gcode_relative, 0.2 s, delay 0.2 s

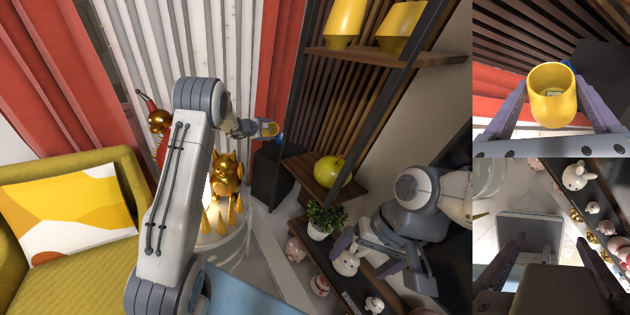R 484 -151 899, 0 0 -100, 0 -100 0, 80. L 940 167 942, 83 -43 -36, -52 -36 -78, 70. Camera 239 35 1317, 72 32 -61, 41 -91 0

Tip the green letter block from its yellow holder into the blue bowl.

T2 G91 G1 X41.3 Y-3.3 Z-6.9 A9.2 B-6.6 C-3.9 S59.9
